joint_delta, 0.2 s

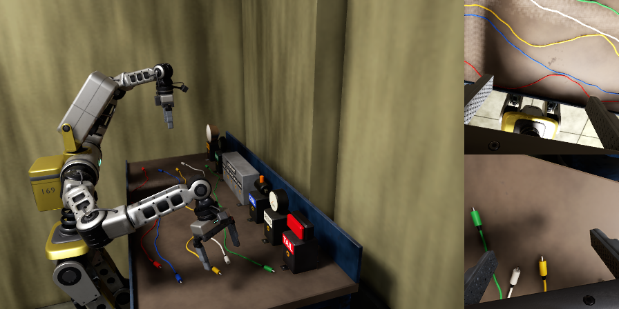R joints 73 77 -56 79 -107 94 -122, 452 -567 112, 21 -17 -96, -86 -51 -10, 110. L joints 152 5 -125 64 -26 101 -134, 402 39 368, 0 0 -100, 0 -100 0, 110. Torso joints 443. Base. Camera 256 -1379 699, 27 91 -33, 95 -30 -4

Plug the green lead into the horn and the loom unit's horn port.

R578448403493436482532500 L500499500494501505499500 T498 B500500500
